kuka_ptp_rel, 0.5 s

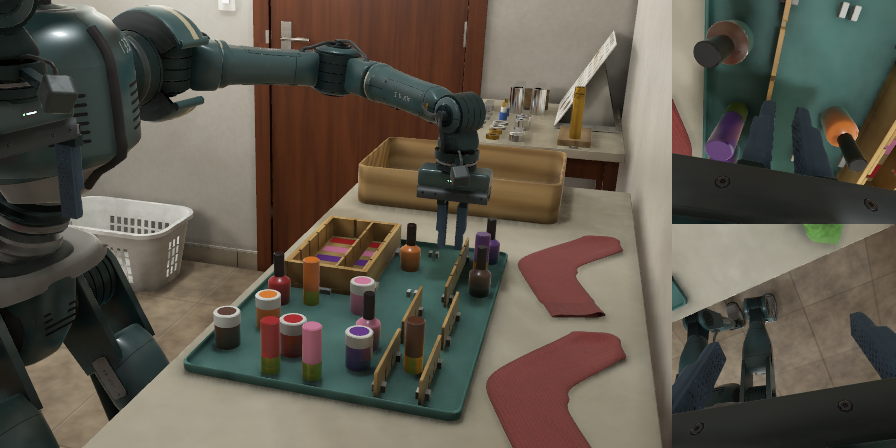R joints 117 76 -89 128 -67 107 -124, 310 -301 270, 0 0 -100, 0 -100 0, 110. L joints 82 56 -88 83 -94 85 -54, 512 359 73, -1 0 -100, -99 -17 1, 16. Torso joints 381. Base. Camera 886 -786 520, -43 84 -33, 89 46 2

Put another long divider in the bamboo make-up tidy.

R: PTP_REL {A1 -0.03, A2 -0.05, A3 -0.02, A4 -0.05, A5 -0.02, A6 -0.01, A7 -0.01}
L: PTP_REL {A1 -0.34, A2 -1.94, A3 0.07, A4 -3.71, A5 -0.03, A6 -0.36, A7 -1.76}
